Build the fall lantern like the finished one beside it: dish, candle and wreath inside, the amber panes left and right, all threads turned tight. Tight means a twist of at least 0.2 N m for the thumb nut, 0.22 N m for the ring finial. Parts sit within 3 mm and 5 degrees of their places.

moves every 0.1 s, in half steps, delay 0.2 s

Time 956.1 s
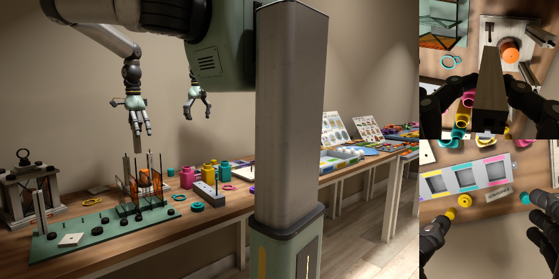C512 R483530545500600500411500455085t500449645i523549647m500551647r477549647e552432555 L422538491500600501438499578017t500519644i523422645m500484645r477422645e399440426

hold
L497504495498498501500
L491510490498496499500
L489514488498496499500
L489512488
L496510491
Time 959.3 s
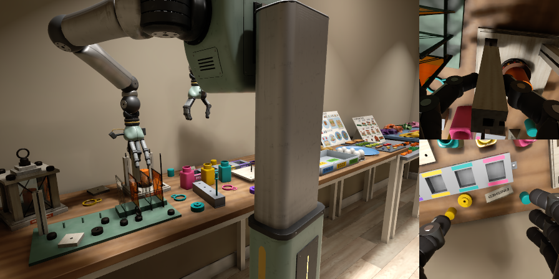C512 R484530545500600500411500455085t500449645i523549647m500551647r477549647e552432555 L420572489501600499435501576017t500519644i523423645m500484645r477422645e400461431

L501532496
L501520498
L501510498
hold
hold
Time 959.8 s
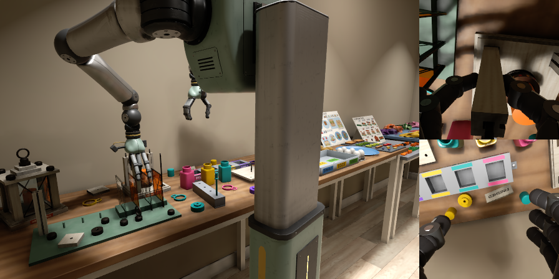C512 R484529545500600500411500455085t500449645i523549647m500551647r477549647e552432555 L420582489500600499435501576017t500518644i523423645m500484645r477422645e402466433

hold
L499500496
L499498496
L501504498
L501510498
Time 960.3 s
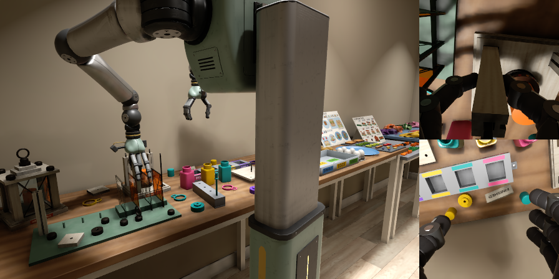C512 R484530545500600500411500455085t500449645i523549647m500551647r477549647e552432555 L419582489501600499435501576017t500518644i523423645m500484645r477422645e401466432

hold
L501508496
hold
hold
L501490496
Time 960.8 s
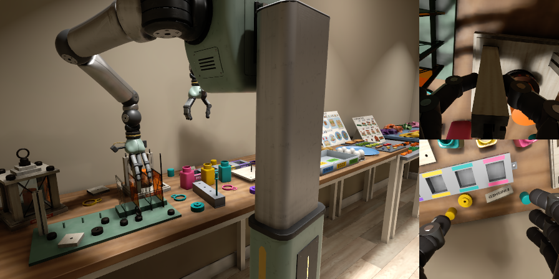C512 R484529545500600500411500455085t500449645i523549647m500551647r477549647e552432555 L420582490500600499435501576016t500518643i523423645m500484645r477422645e402467433

L501472496
L501460498
L501454498
L501452498
L502450499e498466501
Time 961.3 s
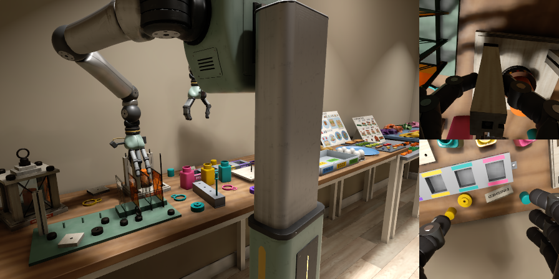C512 R483530545500600500411500455085t500449645i523549647m500551647r477549647e552432555 L419575489500600499435501576017t500518643i523423645m500484645r477422645e400463431

L502454499
L499456498
L499454498
L501454498
L501454498
